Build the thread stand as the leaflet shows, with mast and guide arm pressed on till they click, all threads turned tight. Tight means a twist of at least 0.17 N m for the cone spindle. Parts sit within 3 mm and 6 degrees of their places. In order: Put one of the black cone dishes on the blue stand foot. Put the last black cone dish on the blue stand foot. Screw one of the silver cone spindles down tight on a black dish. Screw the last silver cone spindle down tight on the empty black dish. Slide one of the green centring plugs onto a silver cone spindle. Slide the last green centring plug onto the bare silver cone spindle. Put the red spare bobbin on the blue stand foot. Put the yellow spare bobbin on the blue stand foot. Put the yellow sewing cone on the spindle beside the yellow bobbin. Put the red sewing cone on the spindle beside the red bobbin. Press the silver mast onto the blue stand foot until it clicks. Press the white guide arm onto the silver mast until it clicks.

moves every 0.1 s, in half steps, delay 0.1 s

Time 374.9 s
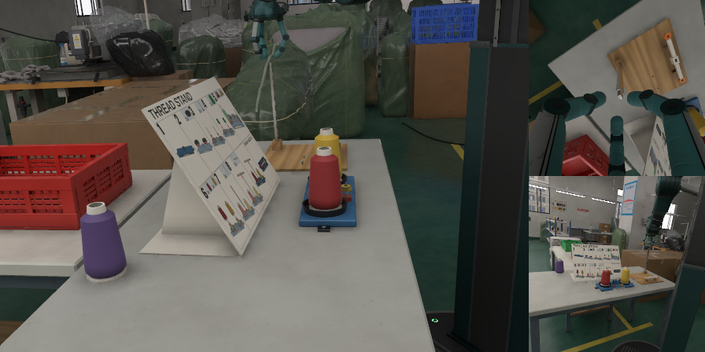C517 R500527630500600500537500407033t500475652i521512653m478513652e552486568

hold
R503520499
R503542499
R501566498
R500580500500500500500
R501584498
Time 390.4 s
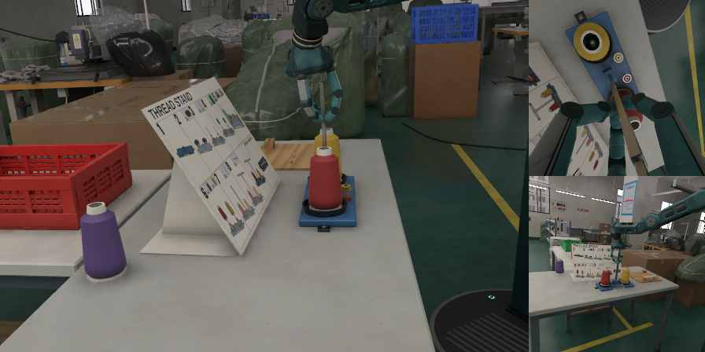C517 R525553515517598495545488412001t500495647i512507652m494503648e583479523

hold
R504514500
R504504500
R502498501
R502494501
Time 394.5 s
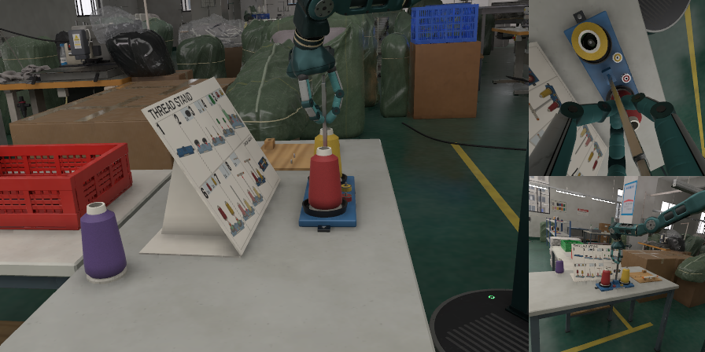C517 R526553515517598495545488412001t500495647i512507652m494503648e586483524

hold
hold
R502492505t500515490i472484480m522488483
Rt500501500i499500500m501500500
Rt500499500i501500500m499500500
R502494505t500499499i501500499
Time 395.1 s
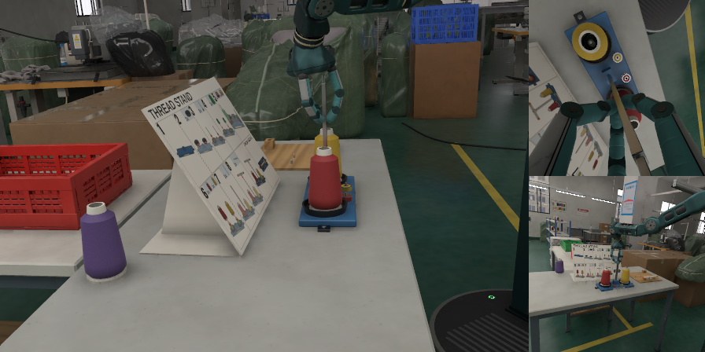C517 R526553515517598495545488412004t500493649i514508654m493504649e586484524

Rt500498499i500500499m500500499
Rt500498499i501500499m500500499
Rt500489502i506504499m493504500
Rt500485504i507504499m490506502
Rt500489504i505503500m489507503
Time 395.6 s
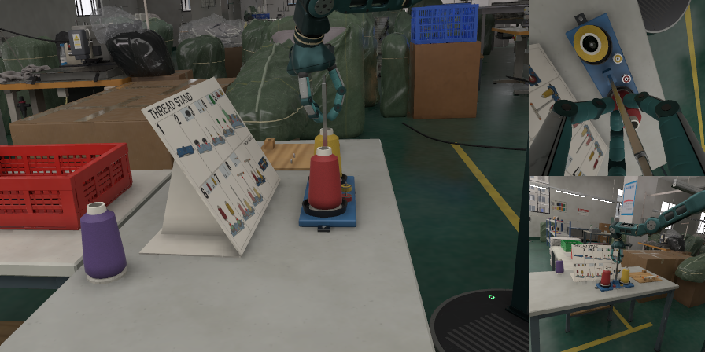C517 R526552516517598496545488412016t500485649i518510652m488507650e586484524

R500496500i501501500m494503502
R500482500m498501501
R500462500
R500432500
R502412501
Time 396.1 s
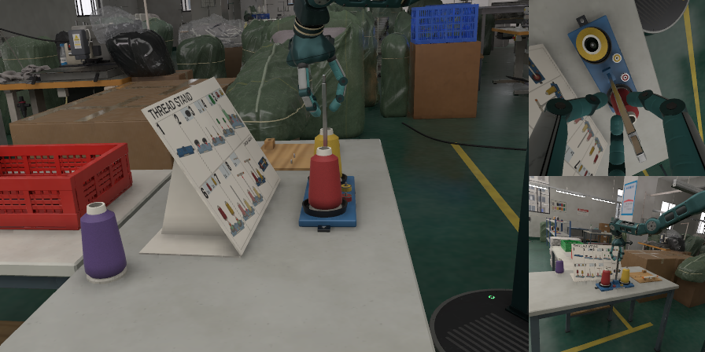C517 R526546516517598496545488412030t500477652i520512652m480512652e587485524

R502414501
R501432507501502503500t500496500i503502500m497502500
R502460523501508512500t500491500i507504500m492505500
R504488542500512518500t500489500i509505500m491505500
R507512562500518522500
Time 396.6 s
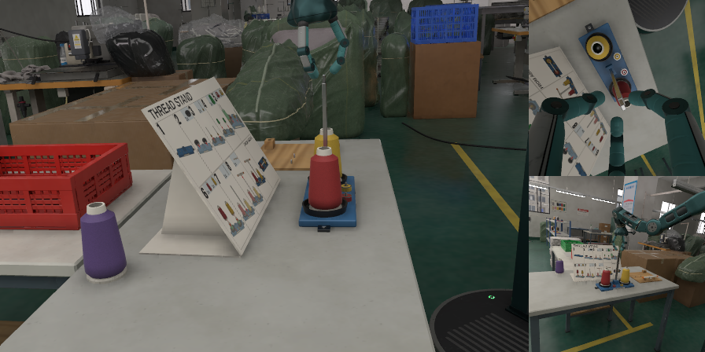C517 R526528519510599495542491410040t500471652i525514652m475514652e588486525

R512528575500522527500
R516540584500526527500
R520548586502528523500
R523552589504528520500
R524552590503528517500
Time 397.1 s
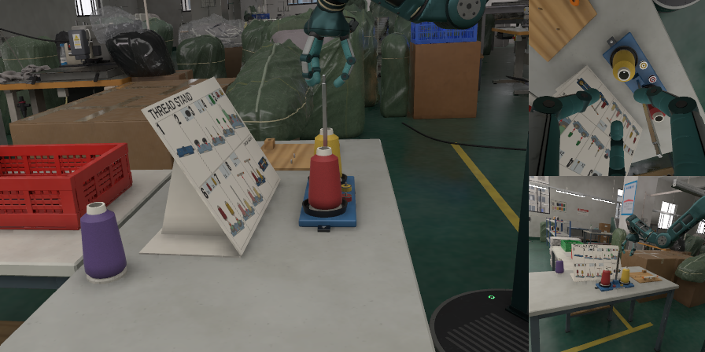C517 R530538541486599496522499402052t500465652i530517652m471517652e601502536

R527552589503528513500
R532552589502528510500
R533552590501528507500
R534550588503528504500
R537550588502528501500
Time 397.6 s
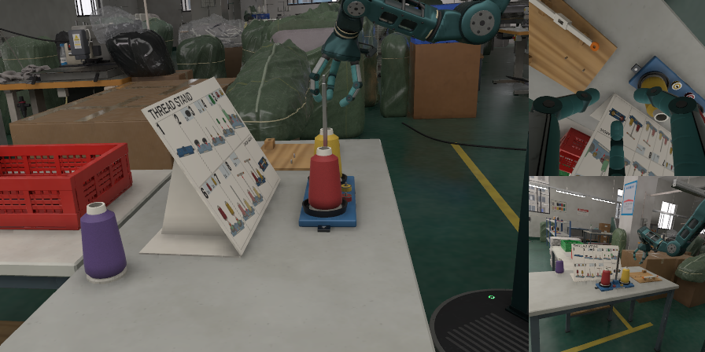C517 R538552566476597503495501400052t500465652i530517652m471517652e614511546

R539550588502530501500
R541546588501530498500
R544544587500528496500
R546542588498528495500
R549542587497530492500
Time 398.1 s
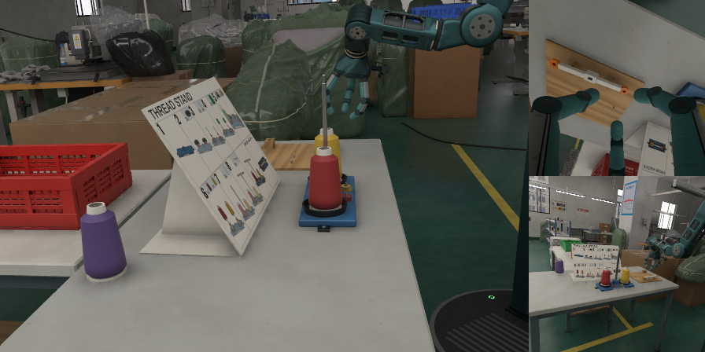C517 R549565590479597509468502405052t500465652i530517652m471517652e620513553

R549540587495530488500
R549538585492530485500
R549534580488528483500
R547530572487524482500
R536524554489518486500
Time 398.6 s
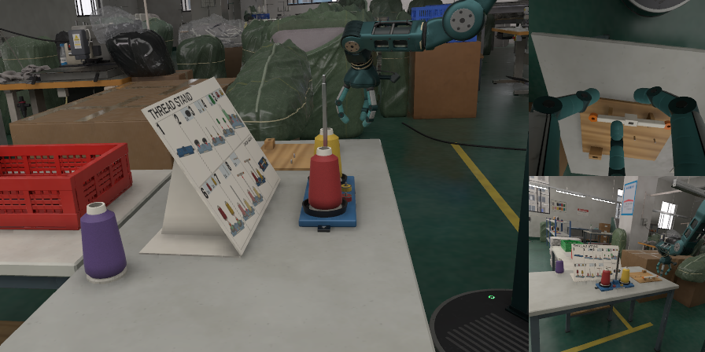C517 R563576613494600504444500417052t500465652i530517652m471517652e616510565

R524516532494512490500
R512508512
hold
hold
hold
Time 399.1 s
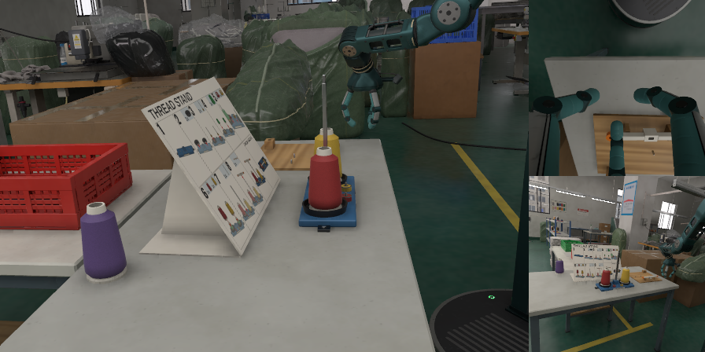C517 R568579619500600500438500422052t500465652i530517652m471517652e612506572

B501500500
B509500500
B524500500
B539500500
B549500500
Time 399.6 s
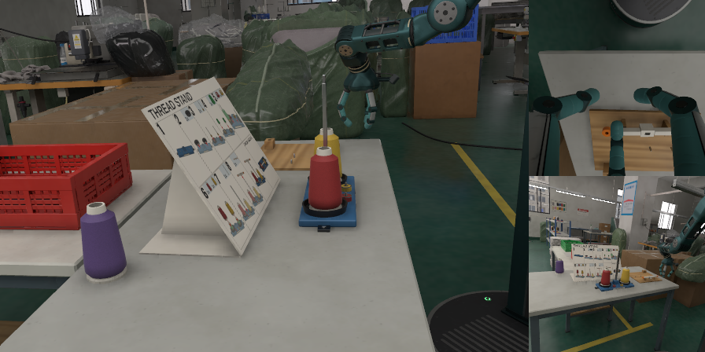C517 R563578617499600500438499422052t500465652i530517652m471517652e608506570

B551500500
B545500500
B532500500
B516500500
hold
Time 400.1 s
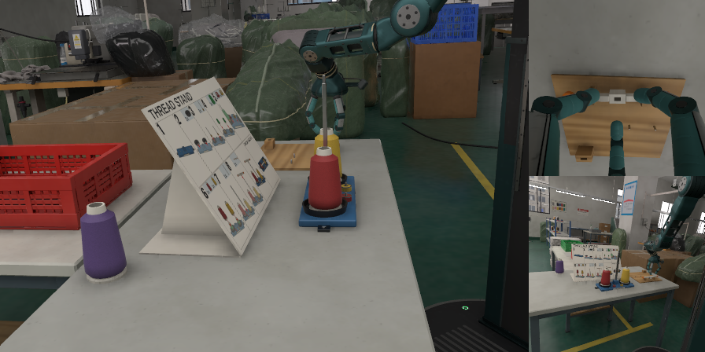C517 R540579605501600501438501422052t500465652i530517652m471517652e586506559

hold
hold
hold
hold
hold
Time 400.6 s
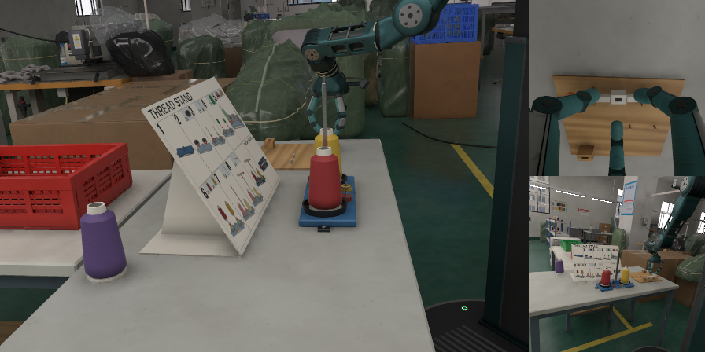C517 R542579606500600500438500422052t500465652i530517652m471517652e585506558

hold
hold
R500512500
R496524498
R496534498
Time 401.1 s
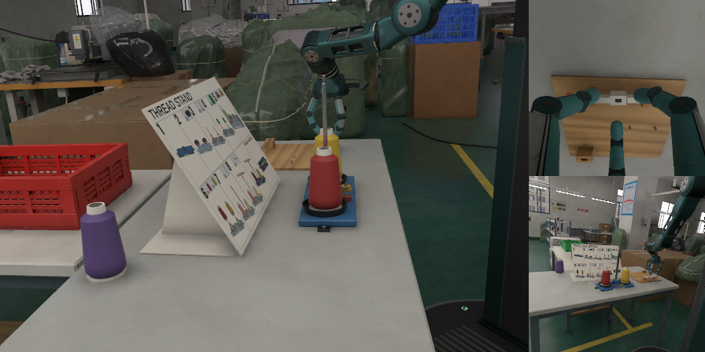C517 R542581606500600500438500422052t500465652i530517652m471517652e585505558

R498540499
R499534502
R500522500
R500512500
hold
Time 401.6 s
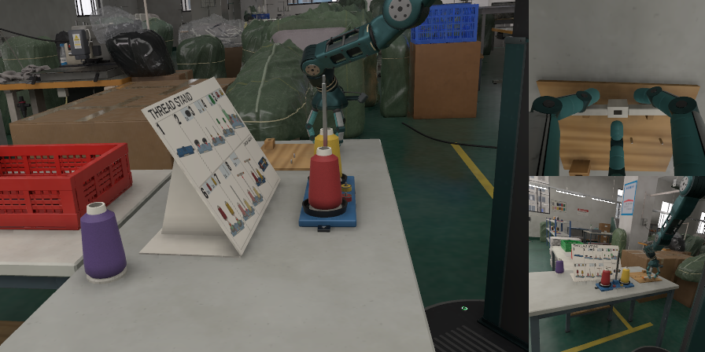C517 R541589605500600500438500422052t500465652i530517652m471517652e581502561

hold
Rt500502500i498499500m502499500
Rt500508500i493496500m507496500
Rt500511500i490494500m510494500
Rt500511500i490494500m510494500
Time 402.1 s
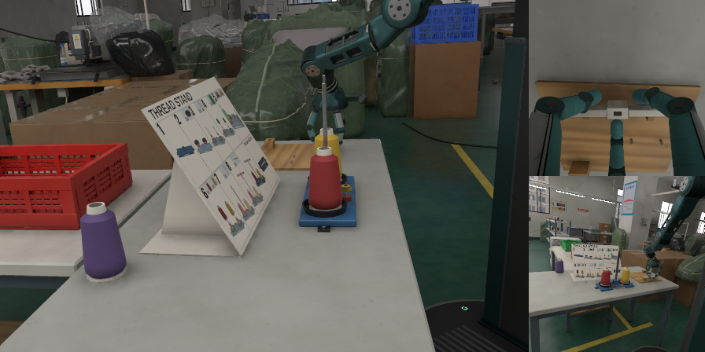C517 R541589605500600500438500422043t500470652i526515652m474515652e580501561

Rt500511500i490494500m510494500
Rt500511500i490494500m510494500
Rt500501499i497498498m503498498
Rt500508495i487493492m513493492
Rt500516490i478488485m523487484
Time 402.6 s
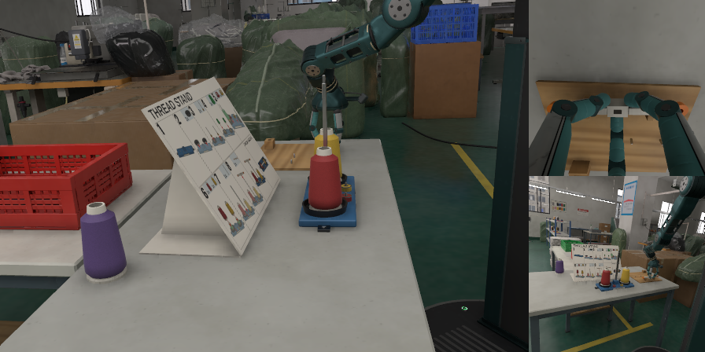C517 R541589605500600500438500422023t500480653i517510653m482510653e580501561

Rt500518490i476486484m526485483
Rt500513493i484491490m524486485
Rt500508496i491495495m519489489
R500496500i491496495
R500484500i491496495m521487487
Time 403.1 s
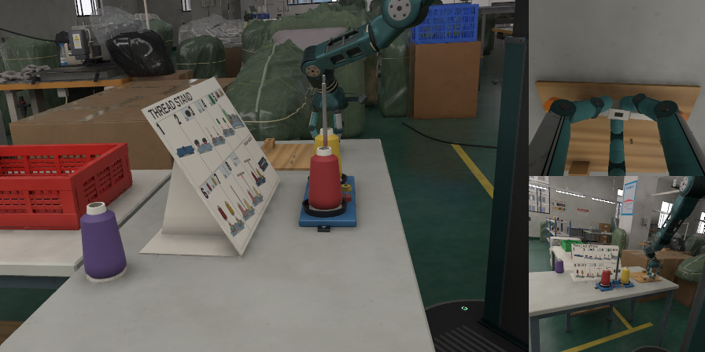C517 R541589605500600500438500422017t500484650i512507649m482511652e580501561

R501470498i491496495m521487487
R501464498i491496495m521487487
R500466500i491497495m521487487
R500480500i491497495m521487487
R500492500i491497496m521486487
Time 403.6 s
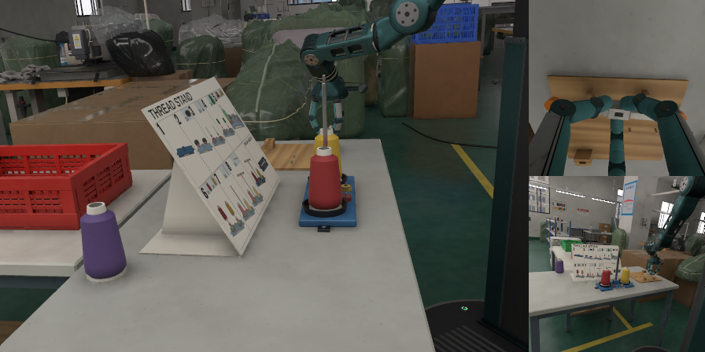C517 R541581605500600501438500422017t500484650i512507649m482511652e584505559

Ri490498496m521486487
Ri490498496m521486487
R499502497500502500500t499511494i486496493m525484483
R493502492503512504500t499520488i476490483m534478472
R484500483505526509500t499521487i474489481m536477469
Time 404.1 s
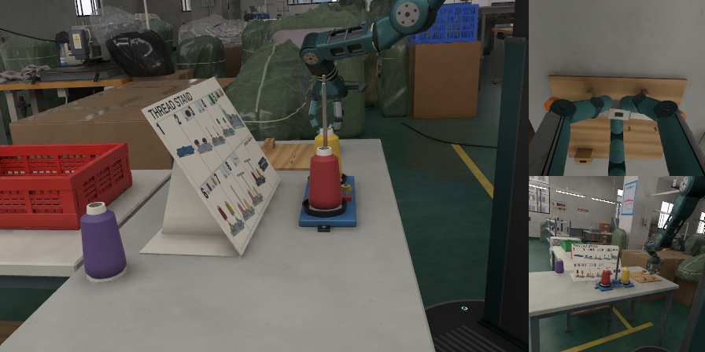C517 R541581605500600501436500423017t500484650i512507650m482510652e584505559

R469498467506544514500t499521487i474489481m536477469
R455496455508560520500t499520488i475490482m537477468
R445490448504570524500t499520489i475490483m537476468
R440484446498574526500t499519489i475490483m537476467
R436478444493574523500t499523485i471488478m541474461
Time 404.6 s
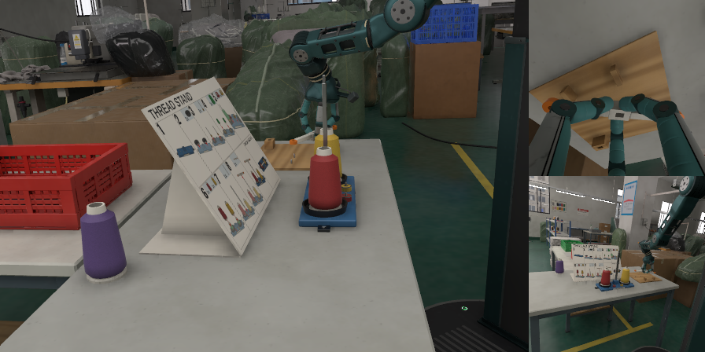C517 R529580594485598510407489464015t500486649i510506649m482511652e580503556

R435474443488574523500t499526483i469486474m544473455
R435468441485576522500t499529479i465484469m546472448
R437464438481576520500t499528479i466485469m546472448
R438456436479574516500t498528480i466485470m544473453
R443452431475574514500t498528480i466485469m544473452
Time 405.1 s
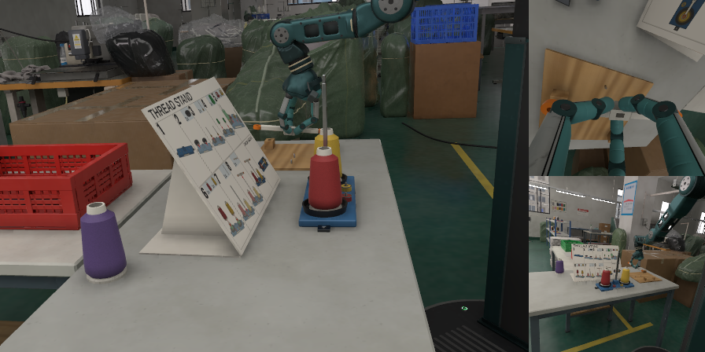C517 R512572578474596513411471535014t500487648i510506649m482511652e572497554

R448446430474574512500t498527481i466485470m544472453
R456442427473574509500t498525483i468488473m546472452
R465436427474572507500t498523484i469489474m546471451
R476434423476568504500t498523484i470489475m546471451
R489432423476566499500t498522484i470490475m546471450
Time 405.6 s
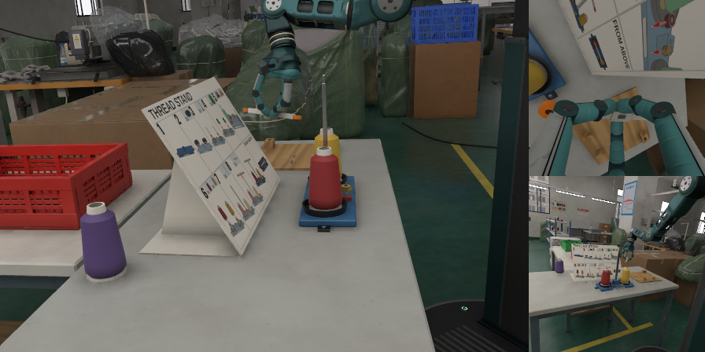C517 R499556558474596509457480588011t500490647i507504648m480512652e570497550

R501432422478562496500t498522484i470490475m546471450
R513432424479558492500t498522485i470491476m546471450
R524432425481554488500t498522485i470491476m546471450
R536438427486550484500t497521485i470492476m546471449
R546442429488546483500t497521485i470492477m546471449
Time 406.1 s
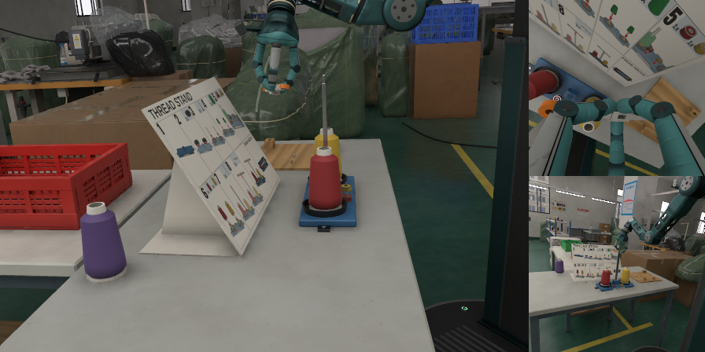C517 R503537536485599503510499599011t500490647i507504648m480512652e574502543

R555446434491542482500t497521486i471493478m547471449
R563450435495538479500t497521486i471493478m547471449
R568462440498532481500t497521486i471494478m547471448
R568476449500528482500t497521486i471494479m547471448
R552496463500520487500t497520486i471495479m546471448
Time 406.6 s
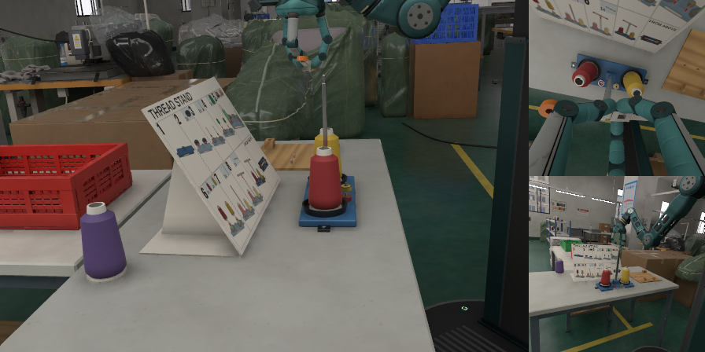C517 R520524518502600501544499590011t500490647i507504648m480512652e578506534

R532510480499510493500t497520486i471495479m546471447
R514510494500504496500t497520486i471496479m546471447
R503504499t497520487i471496480m546471447
Rt497520487i471497480m546471447
Rt497520487i471497480m546471447
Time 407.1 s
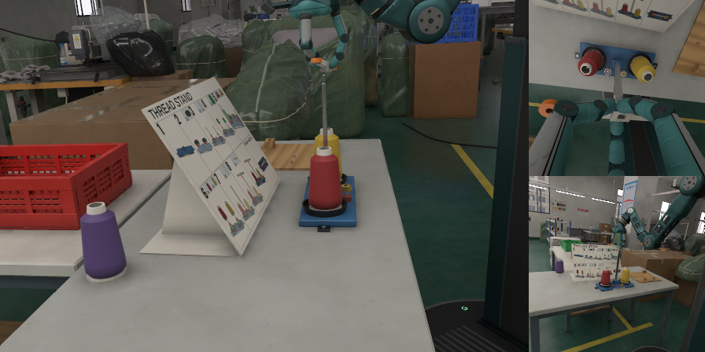C517 R526525515507600500551496586011t500490647i507504648m480512652e582508532

Rt497520487i471497480m546471447
R501500498504496502500t497520487i471497480m546471447
R501500498507494504500t497520486i471497480m546471446
R500500496509492504500t497520486i471497480m546471446
R500500496511492505500t497520487i471498481m546471447
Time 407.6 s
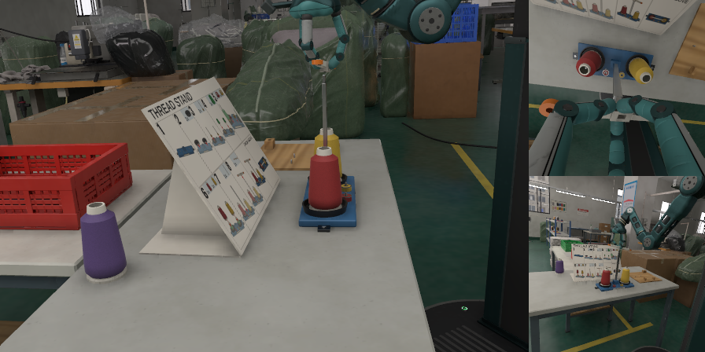C517 R526525514505600504548494587011t500490647i507504648m480512652e582508531

R500500496511492505500t497520487i471498481m546471447
R502500496511492505500t497520487i471498481m546471447
R502500496511492505500t497520487i471498481m546471447
R502498496511492505500t497520487i471498481m546471447
R499498497509492504500t497520487i471498481m546471447
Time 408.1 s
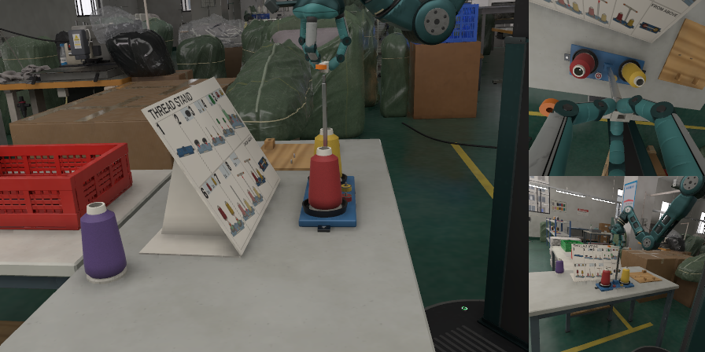C517 R526525513500599514542487590011t500490647i507504648m480512652e583508528

R499500497507492504500t497520487i471498481m546471447
Rt497520487i471498481m546471447
Rt497520486i471498480m546471446
Rt497520486i471498480m546471446
R500500500502500501500t497520487i471498481m546471447
Rt497520487i471498481m546471447
